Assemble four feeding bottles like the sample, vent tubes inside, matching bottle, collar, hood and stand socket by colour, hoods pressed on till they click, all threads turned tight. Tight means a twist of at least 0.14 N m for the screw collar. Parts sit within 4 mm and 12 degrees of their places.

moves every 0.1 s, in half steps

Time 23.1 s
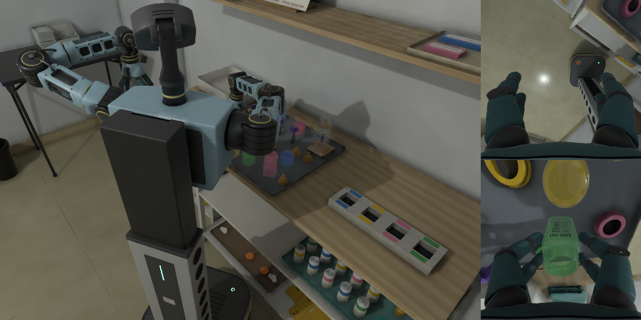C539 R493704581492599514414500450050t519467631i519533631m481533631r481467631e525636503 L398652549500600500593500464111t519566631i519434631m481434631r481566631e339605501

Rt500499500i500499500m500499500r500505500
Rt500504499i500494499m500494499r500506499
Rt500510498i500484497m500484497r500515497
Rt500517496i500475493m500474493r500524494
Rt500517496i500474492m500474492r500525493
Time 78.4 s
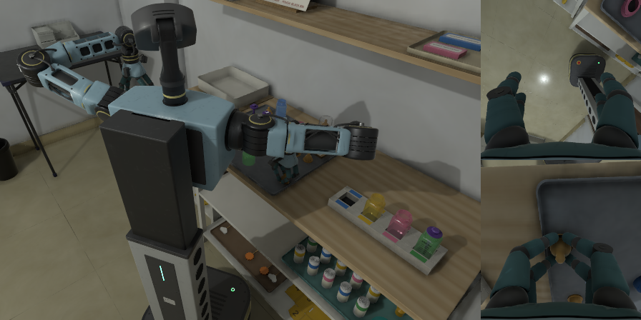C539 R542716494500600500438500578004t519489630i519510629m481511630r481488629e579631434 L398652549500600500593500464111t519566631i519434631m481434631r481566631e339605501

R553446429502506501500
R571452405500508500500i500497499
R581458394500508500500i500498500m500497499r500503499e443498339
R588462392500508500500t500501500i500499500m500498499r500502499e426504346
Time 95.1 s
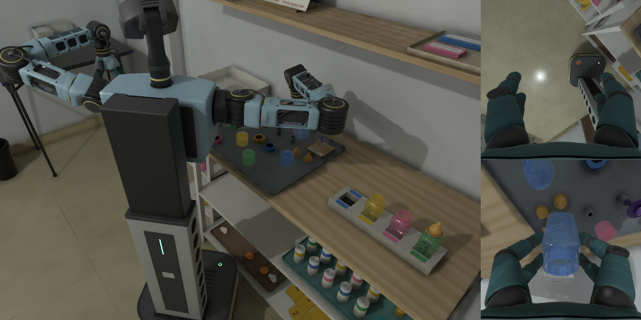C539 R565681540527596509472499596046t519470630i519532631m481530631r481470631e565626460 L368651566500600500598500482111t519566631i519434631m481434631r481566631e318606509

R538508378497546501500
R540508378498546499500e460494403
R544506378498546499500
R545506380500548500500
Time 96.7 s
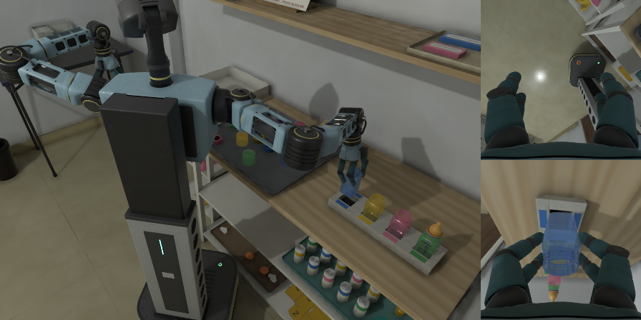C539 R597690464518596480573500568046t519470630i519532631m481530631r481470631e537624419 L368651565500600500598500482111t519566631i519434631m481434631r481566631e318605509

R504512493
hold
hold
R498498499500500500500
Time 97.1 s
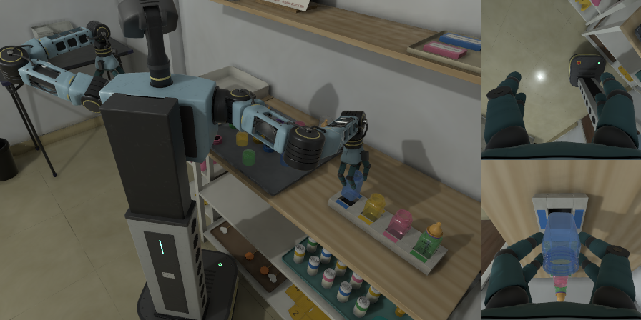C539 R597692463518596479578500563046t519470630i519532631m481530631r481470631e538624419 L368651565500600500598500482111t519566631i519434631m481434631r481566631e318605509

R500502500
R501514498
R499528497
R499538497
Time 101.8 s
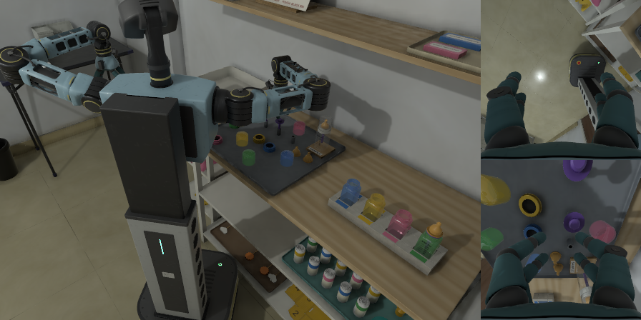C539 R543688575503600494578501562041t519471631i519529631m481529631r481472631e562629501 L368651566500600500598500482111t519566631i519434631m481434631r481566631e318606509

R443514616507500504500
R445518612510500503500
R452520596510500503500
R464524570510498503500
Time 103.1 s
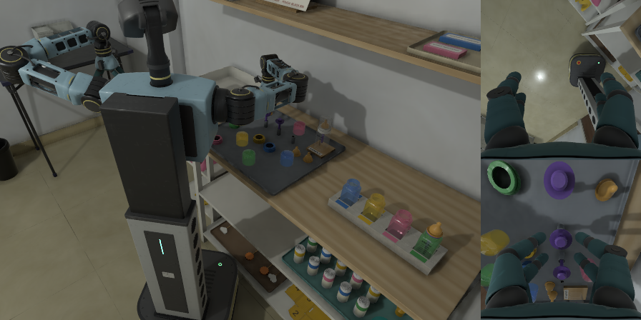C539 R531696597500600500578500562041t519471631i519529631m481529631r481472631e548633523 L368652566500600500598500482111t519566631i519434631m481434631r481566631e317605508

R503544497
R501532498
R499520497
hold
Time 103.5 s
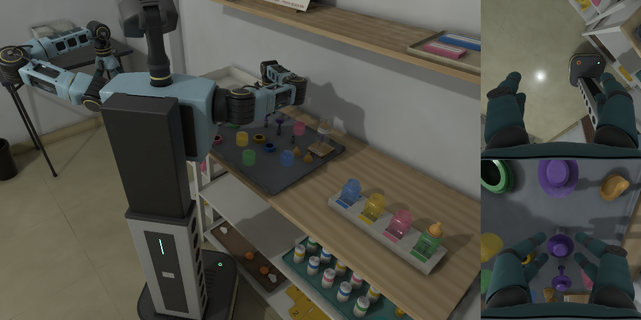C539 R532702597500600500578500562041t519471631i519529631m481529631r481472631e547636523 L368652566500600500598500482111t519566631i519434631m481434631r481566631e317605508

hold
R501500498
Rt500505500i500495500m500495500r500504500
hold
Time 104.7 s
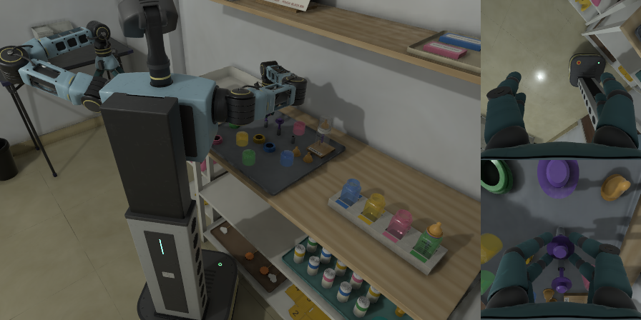C539 R532702597500600500578500562021t519481630i519519630m481519631r481480630e547636523 L368652566500600500598500482111t519566631i519434631m481434631r481566631e317605508

hold
hold
R501476496
R501450496
R502412492e509462497
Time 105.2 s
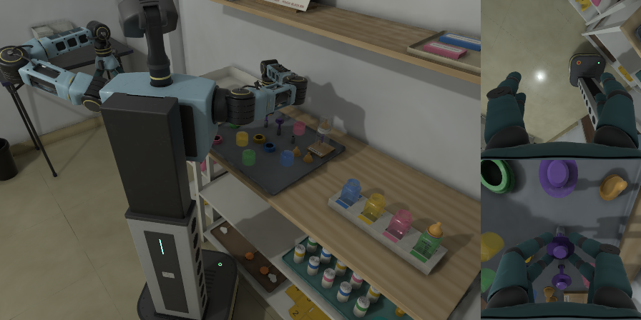C539 R532699597500600500578500562021t519482630i519519630m481519630r481480630e547635522 L368652566500600500598500482111t519566631i519434631m481434631r481566631e317605508

R507388485e516450488
R521384461
R536398434
R554424406
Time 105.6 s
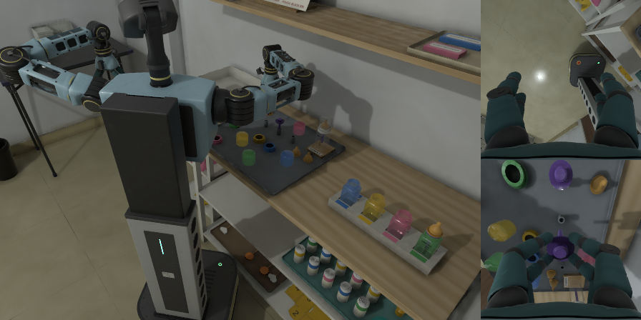C539 R534681592500600501578499562021t519482630i519519630m481519630r481480630e553627517 L368652566500600500598500482111t519566631i519434631m481434631r481566631e317606508

R564452386
R569476377
R571488374
R571494374
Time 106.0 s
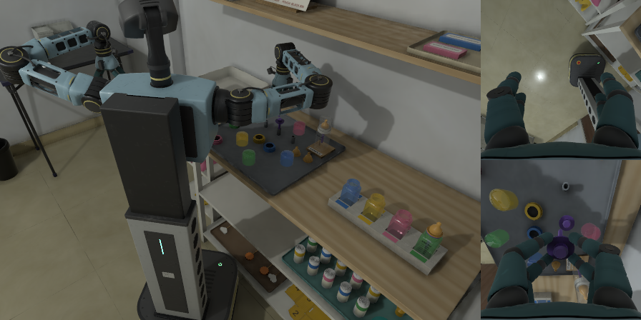C539 R546674573500600501578499562021t519482630i519519630m481519630r481480630e563626498 L368651566500600500598500482111t519566631i519434631m481434631r481566631e317606509

R571494374
R571494374
R571494374
R569494371
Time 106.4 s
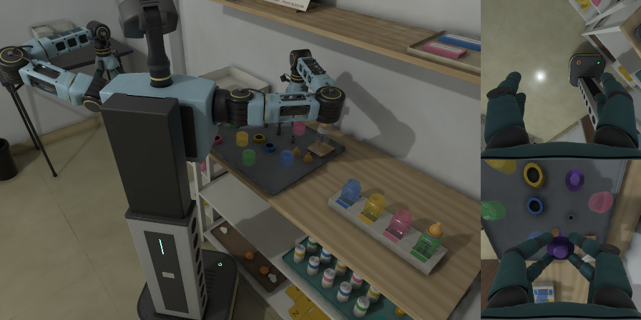C539 R557673552500600501578499562021t519482630i519519630m481519630r481480630e567626475 L368651566500600500598500482111t519566631i519434631m481434631r481566631e317606509

R569494371
R569494373
R571496374e470502385
R571494374e463504393
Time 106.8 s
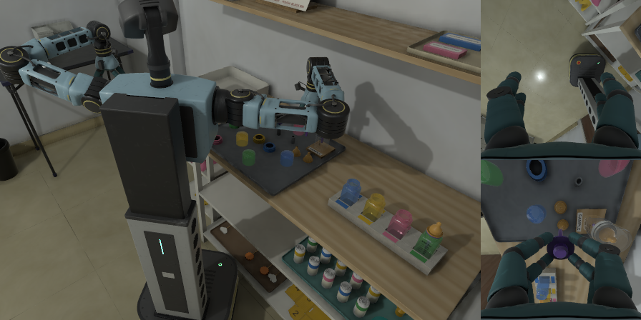C539 R569672530500600501578499562021t519482630i519519630m481519630r481480630e563625454 L368651565500600500598500482111t519566631i519434631m481434631r481566631e318606509

R571494374e457506400
R569494373e452506409
R569496373t499507498i501487495r501514495e451506419
R569494371
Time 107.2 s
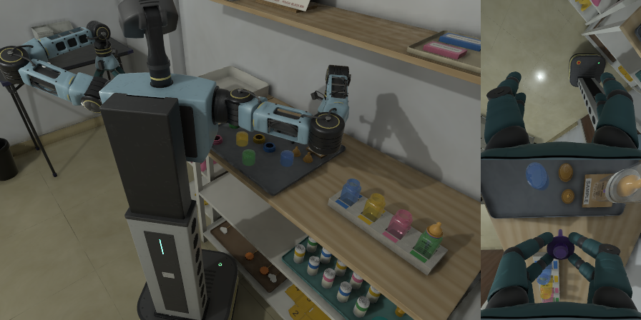C539 R581671509500600501578500563021t519482630i519519630m481519630r481480630e555627437 L368652565500600500598500482111t519566631i519434631m481434631r481566631e318606509

R571494372
R571494372
R571494374
R571494374e466500464
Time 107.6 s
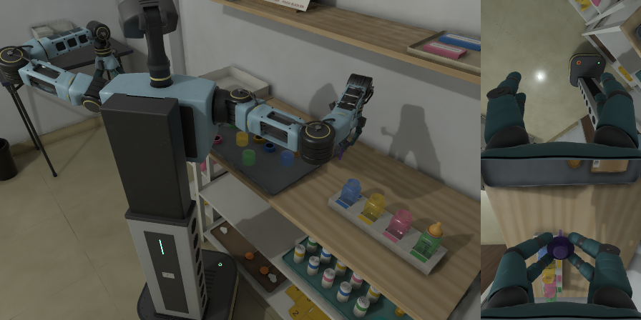C539 R593671488499600501578500562021t519481630i519518630m481519630r481480630e547627427 L368651565500600500598500482111t519566631i519434631m481434631r481566631e318606509

R571494374e472500470
R571494374e479502481
R569494373
R571494372
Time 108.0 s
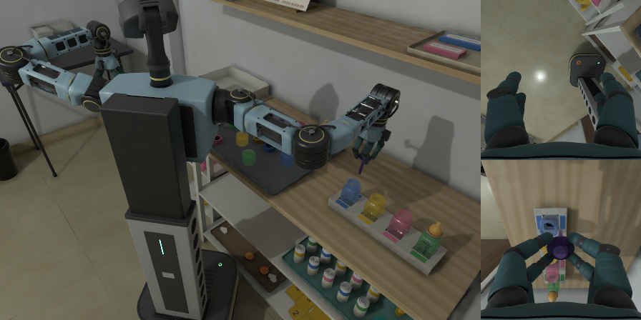C539 R605670466499600501578500563021t519481630i519518630m481519630r481480630e543627424 L368651565500600500598500482111t519566631i519434631m481434631r481566631e318606509

R571494372
R571494374
R568494375
R567496377
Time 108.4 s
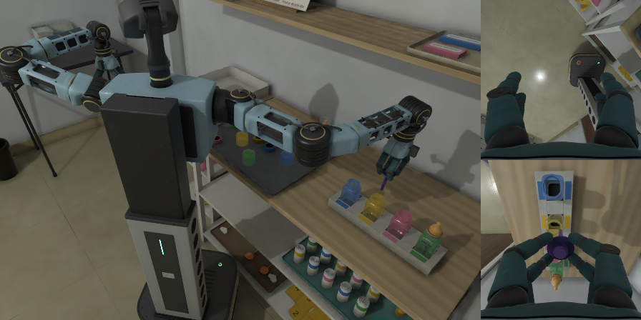C539 R617669445499600501578500562021t519481630i519518630m481519630r481480630e544625425 L368651565500600500598500482111t519566631i519434631m481434631r481566631e318606509

R566500382
R552508405
R537514432
R519512460
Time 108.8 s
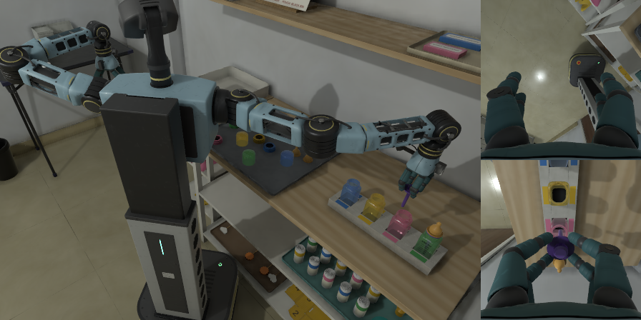C539 R626670428499600502578500562021t519481630i519518630m481519630r481480630e551623432 L368651565500600500598500482111t519566631i519434631m481434631r481566631e318606509

hold
hold
hold
hold
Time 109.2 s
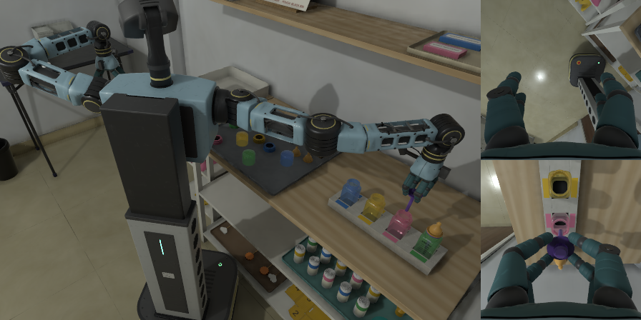C539 R627671426500600500578500562021t519481630i519518630m481519630r481480630e552623433 L368651565500600500598500482111t519566631i519434631m481434631r481566631e318606509

R497516501
R497538501498500499500
R497566501
R497586501
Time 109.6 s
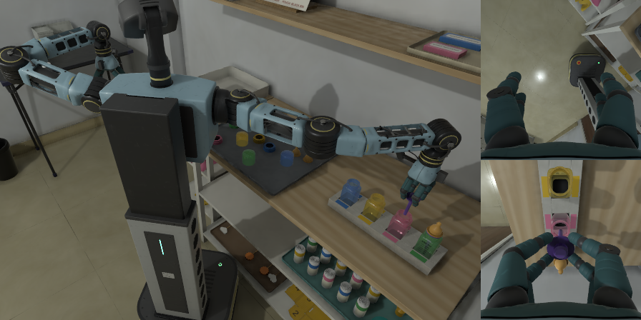C539 R627676426500600499578501562021t519481630i519518630m481519630r481480630e551626432 L368651565500600500598500482111t519566631i519434631m481434631r481566631e318605509

R497588501
R498578499
R498556499
R498540499
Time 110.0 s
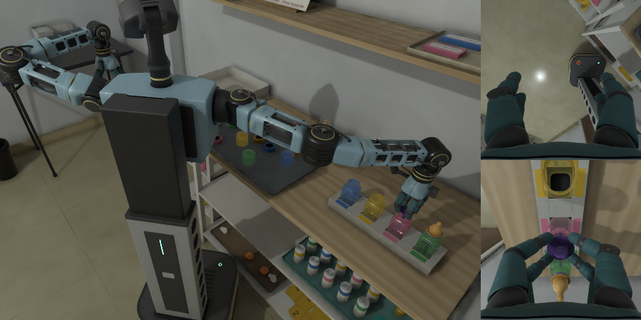C539 R627690426500600499578501562021t519481630i519518630m481519630r481480630e551632432 L368651565500600500598500482111t519566631i519434631m481434631r481566631e318606509

hold
R498508499
hold
hold
Rt500505499i500491497m500490497r500510497
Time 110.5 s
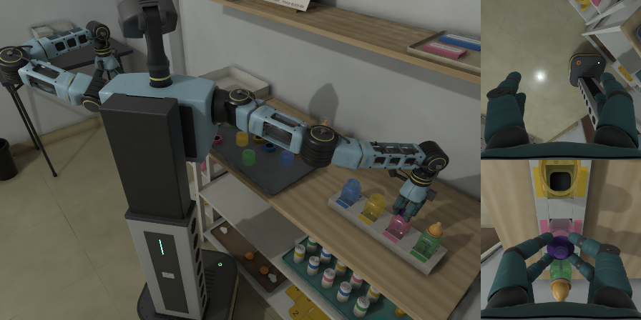C539 R627693426500600499578500562021t519482630i519518630m481519630r481481630e551633433 L368652565500600500598500482111t519566631i519434631m481434631r481566631e318605509

Rt500502500i500497499m500496499r500503499
Rt500499500i500501500m500501500r500499500
Rt500497500i500503500m500503500r500497500
Rt500495500i500505500m500505500r500495500
Rt499491501i500508501m500508501r500492501
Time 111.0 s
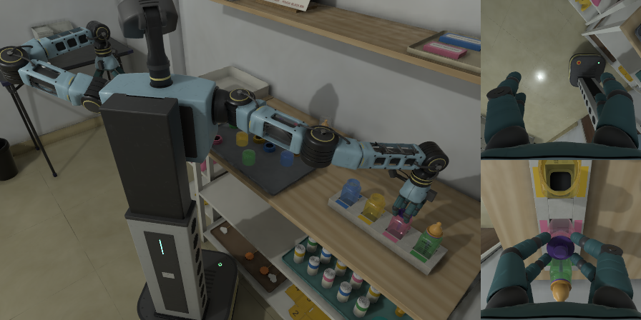C539 R627693426500600499578500562029t519477630i519523630m481523631r481476630e551633433 L368651565500600500598500482111t519566631i519434631m481434631r481566631e318606509

Rt499491501i500509501m500509500r500491501
Rt499494501i500506501m500505500r500495501
R497494501t500498500i500502500m500502500r500499500
R497476501
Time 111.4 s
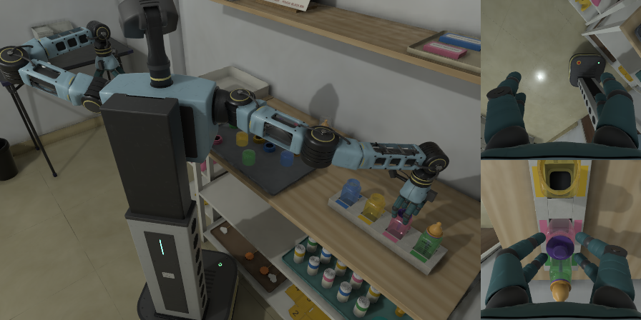C539 R627693426500600499578500562042t518470631i519529631m481529631r481471631e551633432 L368651565500600500598500482111t519566631i519434631m481434631r481566631e318605509

R497454503t500501500
R489426515
R475408532
R451418560
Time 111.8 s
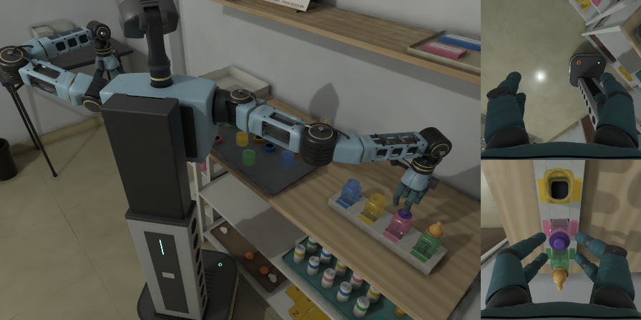C539 R625681429500600499578500562041t518471631i519528631m481529631r481471631e549629430 L368651565500600500598500482111t519566631i519434631m481434631r481566631e318605509

R432444585i500501500
R419476602
R415496611
R415508613
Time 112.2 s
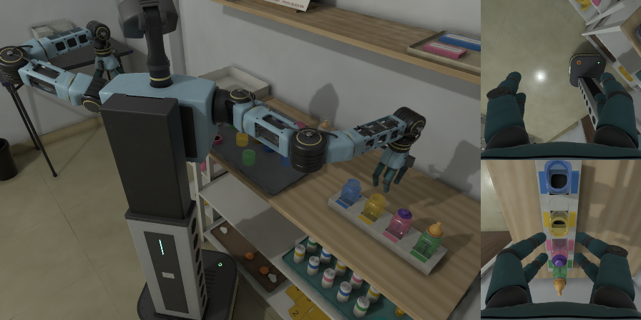C539 R612676446501600498578500562042t518471631i519529631m481529631r481471631e541628422 L368651565500600500598500482111t519566631i519434631m481434631r481566631e318605509

R416512616
R416514616
R418514616e498514499
R418514616e508512507
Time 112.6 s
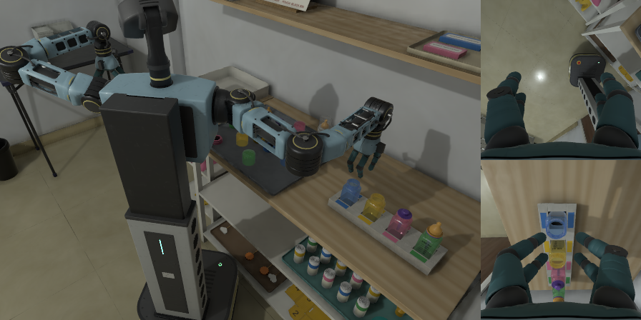C539 R599679466501600499578500562042t518471631i519529631m481529631r481471631e538629420 L368651565500600500598500482111t519566631i519434631m481434631r481566631e318605509

R422514618e517514514
R423514620
R425512621
R425514621
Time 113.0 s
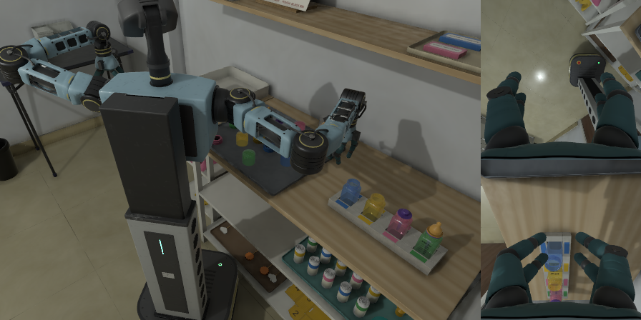C539 R586681486501600499578500562042t518471631i519529631m481529631r481471631e542630423 L368652565500600500598500482111t519566631i519434631m481434631r481566631e317605509

R427514621
R430514624e558502561
R432514625e562502575
R436514626e564500588
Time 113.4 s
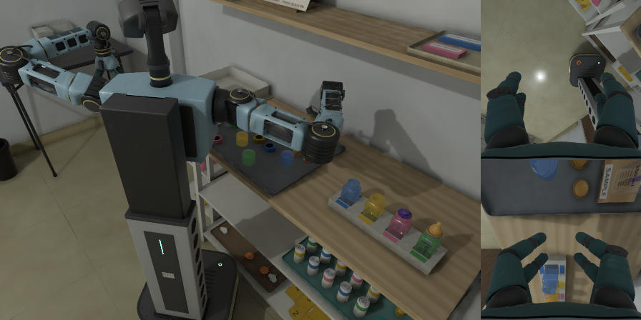C539 R575683507500600499578501562042t518471631i519529631m481529631r481471631e552630433 L368651565500600500598500482111t519566631i519434631m481434631r481566631e317605509

R438512627e561492596
R440512628e557490609
R440512628e550490613
R442512628
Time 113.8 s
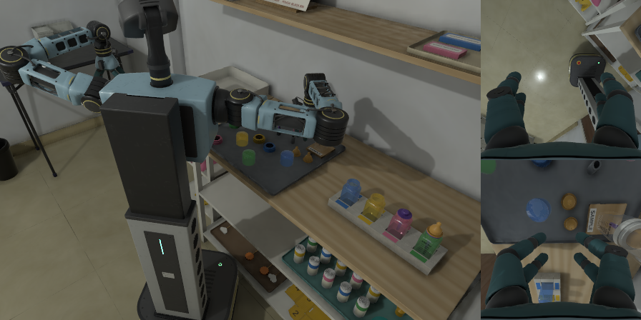C539 R565686529500600499578501562042t518471631i519529631m481529631r481471631e562629451 L368651566500600500598500482111t519566631i519434631m481434631r481566631e318605509

R443512629
R445514629
R447514630
R447512630
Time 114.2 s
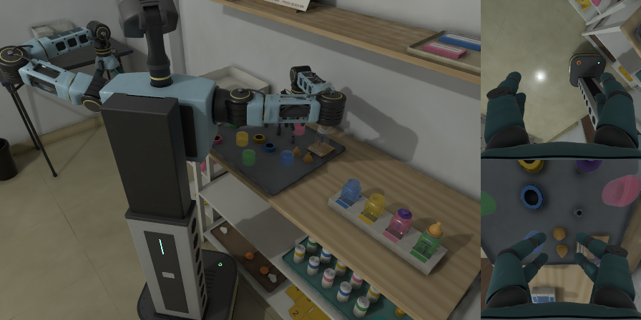C539 R557688549500600498578501562042t518471631i519529631m481529631r481471631e567627474 L368652566500600500598500482111t519566631i519434631m481434631r481566631e317605509

R449512631
R452514627e476496633
R455518620e468498624
R463524595e468500599
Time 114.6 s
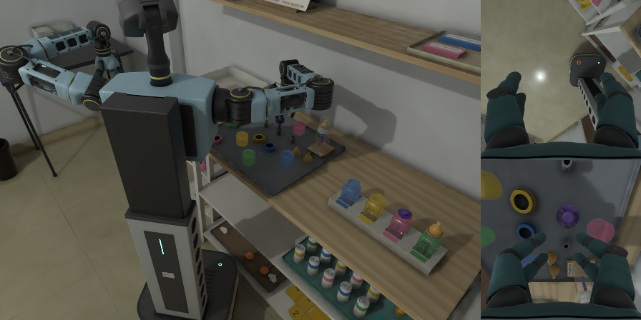C539 R548691573500600498578501562042t518471631i519529631m481529631r481471631e563626497 L368652566500600500598500482111t519566631i519434631m481434631r481566631e317605509

R473524569
R486516537
R493508515
hold
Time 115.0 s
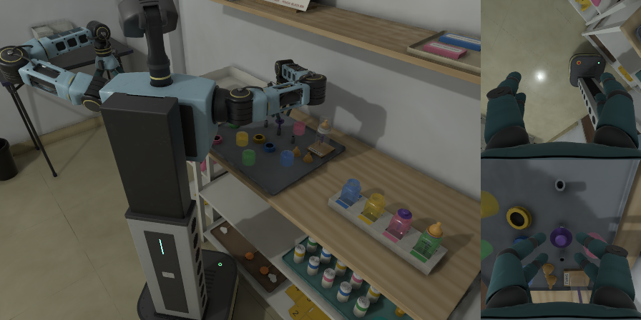C539 R546694580500600499578501562042t518471631i519529631m481529631r481471631e560627506 L368652566500600500598500482111t519566631i519434631m481434631r481566631e317605509

hold
hold
R500514500
R501528498503500499500
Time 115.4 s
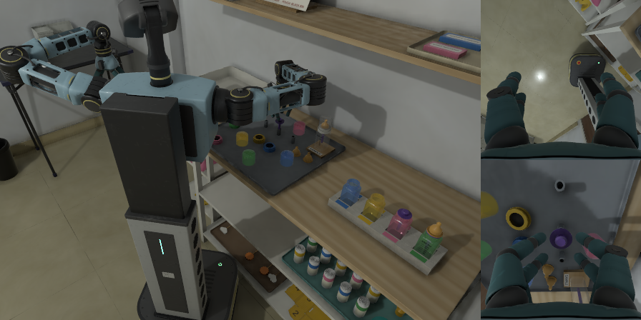C539 R546695580500600499578500562042t518471631i519529631m481529631r481471631e560627506 L368652566500600500598500482111t519566631i519434631m481434631r481566631e317605509

R501540498
R501542496
R501532498
R501520498
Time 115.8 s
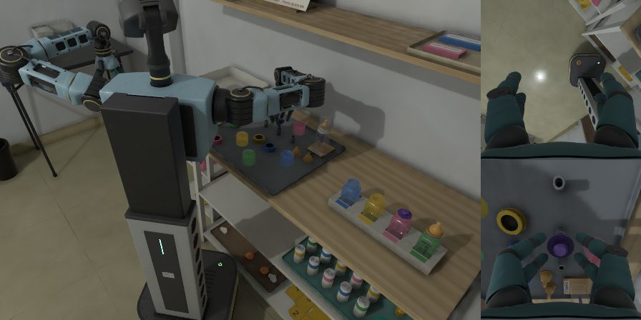C539 R546702580500600500578500562042t518471631i519529631m481529631r481471631e559629506 L368652566500600500598500482111t519566631i519434631m481434631r481566631e317605509

hold
hold
hold
Rt500505500i500490500m500495500r500509500
hold
